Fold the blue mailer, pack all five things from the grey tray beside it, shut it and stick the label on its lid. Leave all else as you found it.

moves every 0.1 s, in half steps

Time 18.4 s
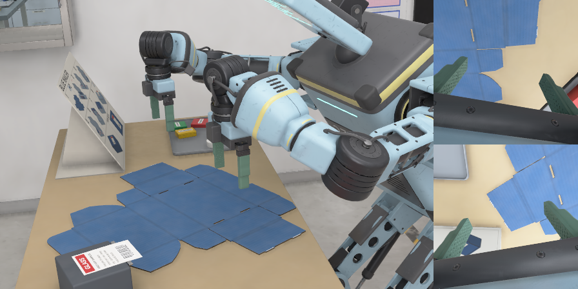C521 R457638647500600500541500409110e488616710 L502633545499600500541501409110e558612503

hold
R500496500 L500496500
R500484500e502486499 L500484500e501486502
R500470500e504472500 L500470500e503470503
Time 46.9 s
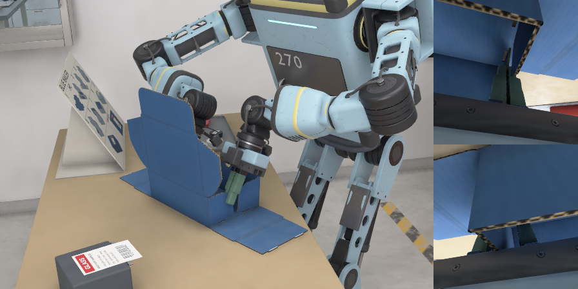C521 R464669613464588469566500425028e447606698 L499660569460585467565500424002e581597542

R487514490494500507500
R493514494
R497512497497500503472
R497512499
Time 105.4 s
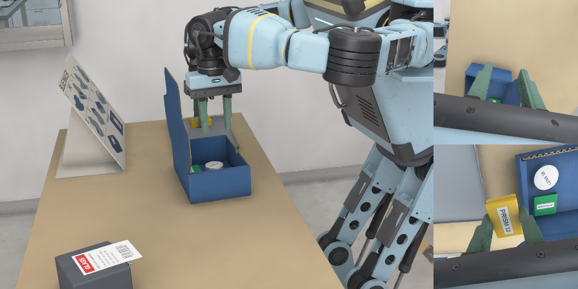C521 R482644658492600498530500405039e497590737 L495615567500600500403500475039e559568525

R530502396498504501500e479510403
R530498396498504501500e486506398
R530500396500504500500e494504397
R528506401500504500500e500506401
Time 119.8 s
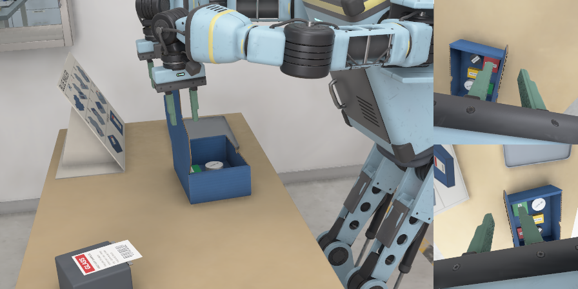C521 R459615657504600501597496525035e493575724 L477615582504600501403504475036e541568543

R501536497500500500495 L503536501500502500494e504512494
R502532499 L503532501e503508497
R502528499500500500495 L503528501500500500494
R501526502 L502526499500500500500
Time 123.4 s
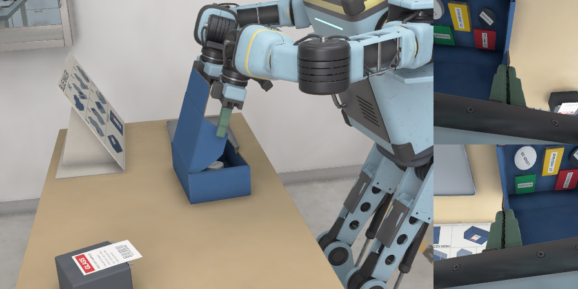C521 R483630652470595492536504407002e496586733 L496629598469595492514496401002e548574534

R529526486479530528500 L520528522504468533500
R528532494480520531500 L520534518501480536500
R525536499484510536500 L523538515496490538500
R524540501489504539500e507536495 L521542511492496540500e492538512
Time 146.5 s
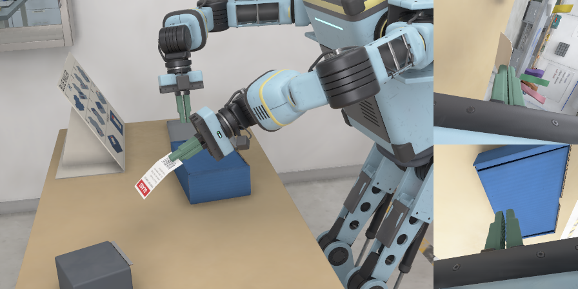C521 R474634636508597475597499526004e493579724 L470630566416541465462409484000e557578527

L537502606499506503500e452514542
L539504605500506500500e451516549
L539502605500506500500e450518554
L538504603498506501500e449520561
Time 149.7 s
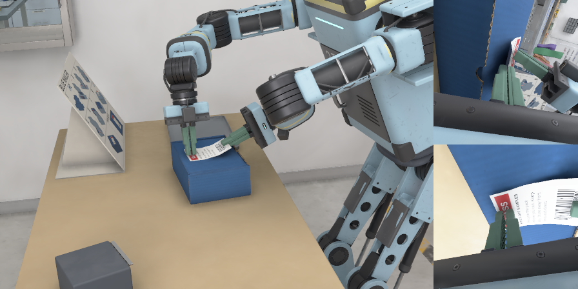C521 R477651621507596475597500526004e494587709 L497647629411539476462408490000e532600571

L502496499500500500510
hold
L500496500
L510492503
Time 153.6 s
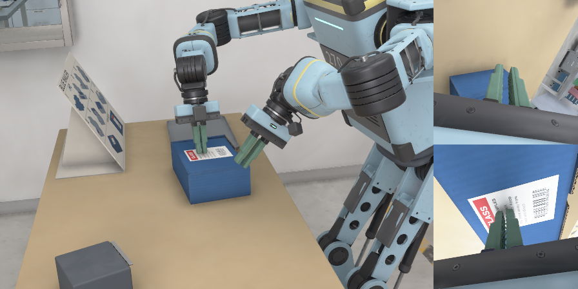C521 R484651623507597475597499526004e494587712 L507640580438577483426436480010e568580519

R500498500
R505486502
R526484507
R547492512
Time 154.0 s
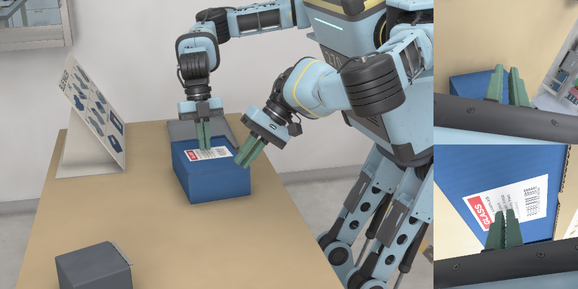C521 R486649624508597475597499526004e493586714 L507641579438577483426436480010e568580519

R538510509
R515522505e501504502
R501522502
R497510499
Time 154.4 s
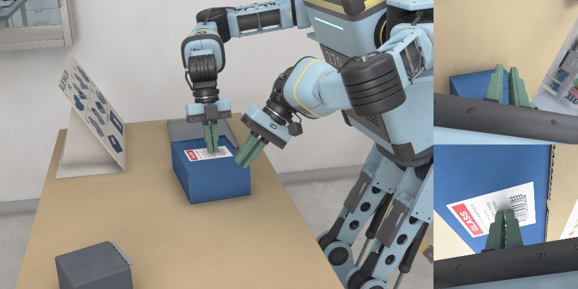C521 R491651625507597475597499526004e494586715 L507641580438577483426436480010e568580519

R497496499
R503484501
R526482505
R547492512
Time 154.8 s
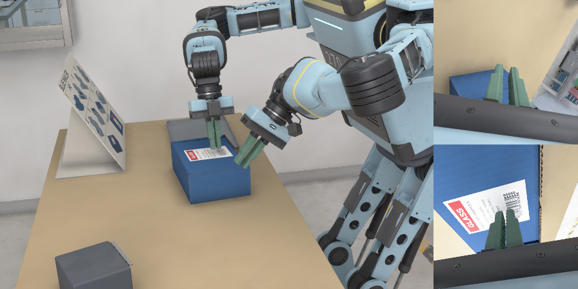C521 R493649625508597475597499526004e493585716 L507641580438577483426436480010e568580519

R537510511
R513522506
R500522500
R499512498
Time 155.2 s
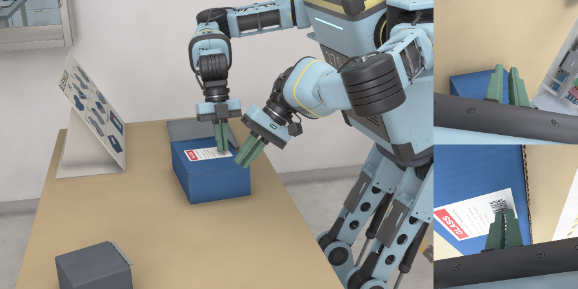C521 R498652627507597475597499526004e494587717 L507641580438577483426436480010e568580519

hold
hold
hold
R500488500 L500486494502500495513
R500462500500500500510 L501468487503500490532
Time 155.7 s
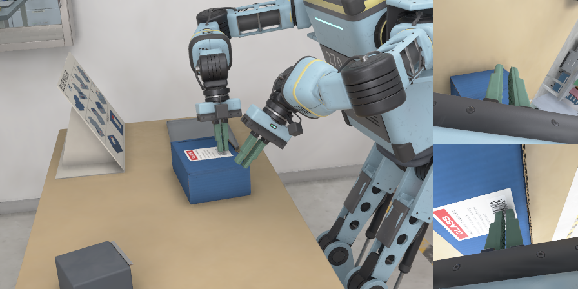C521 R498651627508597475597499526004e494586717 L507640579439578484425437480011e569579519

R493434509e496460512 L501454480503500486500
R485422521500500500521e499452524 L502450478504500483536
R474422538e502458538 L500448478506498483500
R465426548499498498525e506462547 L501450480504500483516
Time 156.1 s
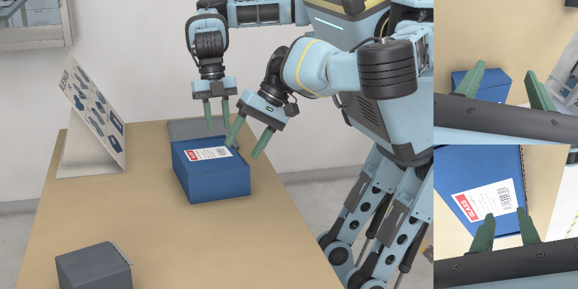C521 R496637630507597475597500526034e493577723 L507630575447583486419445478061e574571516

R462434556 L502462484503500486500
R461430554500500500518 L500470489503500490500
R469442547 L500488494
R475454535500500500504
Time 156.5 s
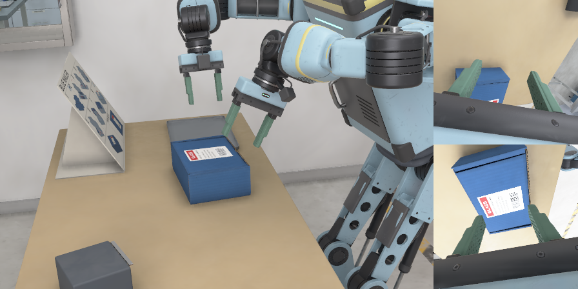C521 R487621642508597475596499526066e495571733 L507623572455588488415453477070e576567515

R482470524
R489482515
R494492507
hold
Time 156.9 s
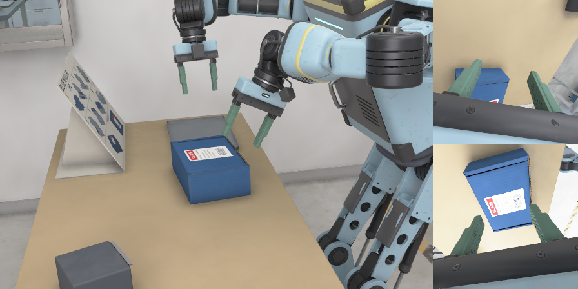C521 R484617646508596475596499526070e496570736 L507623572455588488415453477070e576567515

R500500500
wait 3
L503500501
L503498501
hold
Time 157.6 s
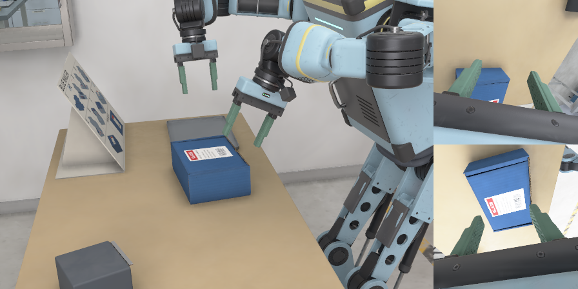C521 R484617646508596475596499526070e496570736 L508623572455588488415453477070e576567515

hold
hold
hold
hold
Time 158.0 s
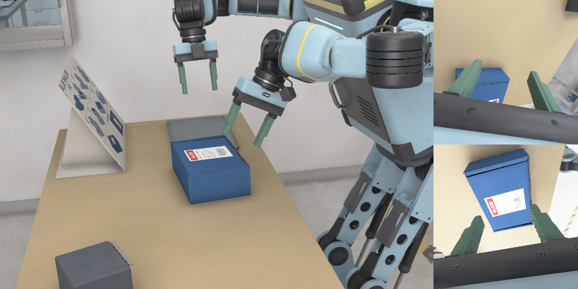C521 R484617646508596475596499526070e496570736 L508623572455588488415453477070e576567515

hold
hold
hold
hold
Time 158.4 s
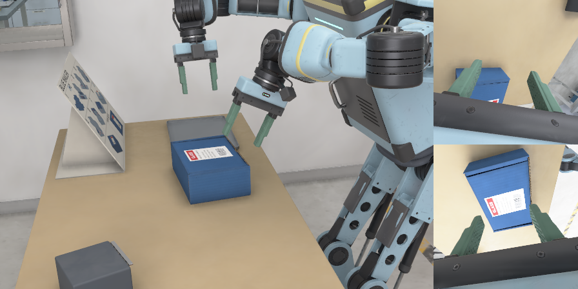C521 R484617646508596475596499526070e496570736 L508623572455588488415453477070e576567515

done
